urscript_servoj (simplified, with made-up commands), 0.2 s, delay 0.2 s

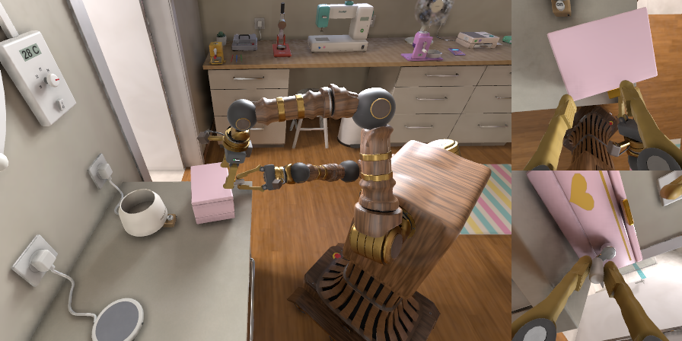R joints 57 -15 117 85 3 40 169, 478 306 34, 58 81 -4, 54 -35 77, 16. L joints 159 -19 -49 97 37 -68 7, 431 390 153, 26 12 -96, 82 -55 16, 65. Torso joints 93. Camera -42 717 654, 55 -51 -65, -69 -72 -2
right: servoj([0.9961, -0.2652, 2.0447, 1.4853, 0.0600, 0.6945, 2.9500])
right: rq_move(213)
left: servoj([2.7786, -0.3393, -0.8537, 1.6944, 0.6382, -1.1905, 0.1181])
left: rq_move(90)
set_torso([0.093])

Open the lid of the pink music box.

right: servoj([0.9955, -0.2632, 2.0338, 1.4825, 0.0662, 0.7019, 2.9450])
right: rq_move(254)
left: servoj([2.9173, -0.2079, -0.6126, 1.7014, 0.3630, -1.0771, 0.3470])
